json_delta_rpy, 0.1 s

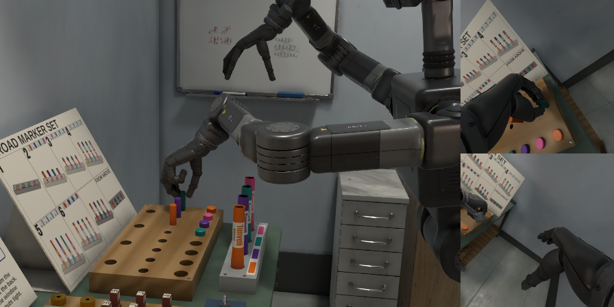R 460 -270 292, 0 0 -100, 100 0 0, 96, tips 15 -12 123, 21 106 124, 4 106 125, -13 107 122, -28 104 102. L 596 -16 45, 0 0 -100, -100 6 0, 13, tips 15 -33 124, 24 -60 126, 6 -61 126, -10 -40 66, -21 -39 60. Base. Camera 393 1323 481, 7 -97 -24, -100 -8 3

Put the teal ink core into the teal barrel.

{"left": {"grip": 0.05, "middle": {"middle_x": 0.0, "middle_y": 1.2, "middle_z": 0.0}}}
